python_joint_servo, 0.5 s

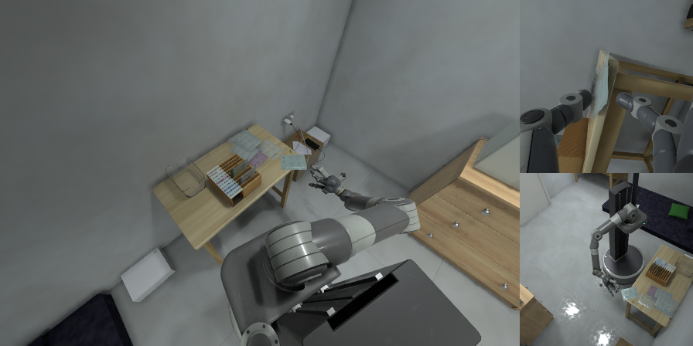R joints 100 100 31 70 33 75 -7, 444 -471 6, 98 18 -8, -4 -19 -98, 32, tips 0 -31 175, 30 120 161, 0 24 178, -30 124 158. Torso joints 774. Base. Head -28 55. Camera 4 122 932, 51 -27 -82, -47 -88 0
arm.servo_j([1.751, 1.750, 0.544, 1.215, 0.581, 1.305, -0.128])
arm.gripper.move(0.032)
arm.move_thumb(0.000, -0.031, 0.175)
arm.move_index(0.030, 0.120, 0.161)
arm.move_middle(0.000, 0.024, 0.178)
arm.move_ring(-0.030, 0.124, 0.158)
torso.move(0.774)
base.move(0.000, 0.000, 0.000)
head.move(-0.488, 0.959)

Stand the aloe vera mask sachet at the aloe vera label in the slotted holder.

arm.servo_j([1.724, 1.799, 0.589, 1.236, 0.703, 1.224, -0.047])
arm.gripper.move(0.030)
arm.move_thumb(0.000, -0.028, 0.176)
arm.move_index(0.030, 0.124, 0.157)
arm.move_middle(0.000, 0.026, 0.178)
arm.move_ring(-0.030, 0.125, 0.157)
head.move(-0.486, 0.960)
